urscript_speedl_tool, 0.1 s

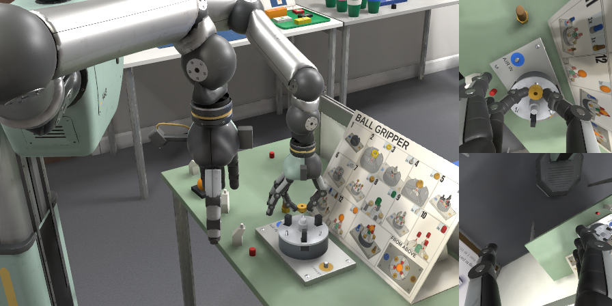R -41 502 791, 0 100 0, 5 0 100, 126, tips 0 -75 145, 23 74 147, 0 74 147, -23 74 147. L 141 796 1237, 0 100 0, 100 0 -6, 19, tips 0 20 145, 23 -78 145, 0 -17 146, -23 -79 144. Base. Camera 897, -2 46 89, 100 4 0

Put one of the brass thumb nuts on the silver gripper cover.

speedl(in_tool([0.000, 0.005, -0.001, 0.00, 0.00, 0.00]), a=5) # right
rq_move(0) # right
set_thumb([0.000, 0.000, 0.000]) # right
set_index([0.000, 0.000, 0.000]) # right
set_middle([0.000, 0.000, 0.000]) # right
set_ring([0.000, 0.000, 0.000]) # right
speedl(in_tool([0.003, 0.005, 0.004, 0.00, 0.00, 0.00]), a=5) # left
rq_move(246) # left
set_thumb([0.000, 0.000, 0.000]) # left
set_index([0.000, 0.000, 0.000]) # left
set_middle([0.000, 0.000, 0.000]) # left
set_ring([0.000, 0.000, 0.000]) # left
set_base([0.000, 0.000, 0.00])
